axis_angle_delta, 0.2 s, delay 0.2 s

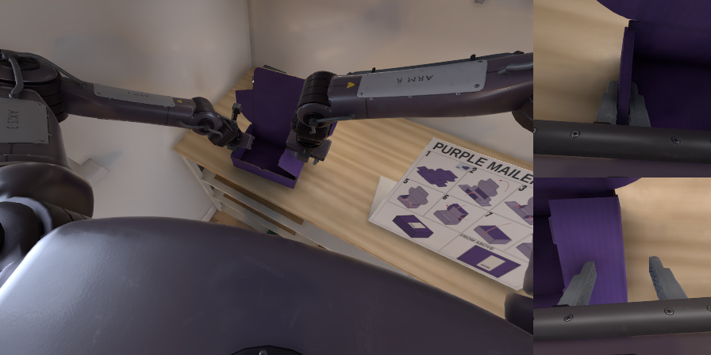R 484 -11 114, 26 -4 -97, -15 -99 0, 62. L 551 220 38, 55 -8 -83, -14 -99 0, 9. Base. Camera 114 17 631, 45 12 -88, 26 -97 0

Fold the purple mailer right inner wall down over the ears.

right position: 1.4 1.5 -3.6; rotation: -0.16 -0.99 -0.01 6.1; gripper: 6.2
left position: 0.2 0.0 -0.7; rotation: -0.14 -0.99 0.04 1.6; gripper: 0.7
base: 0.0 0.0 0.0
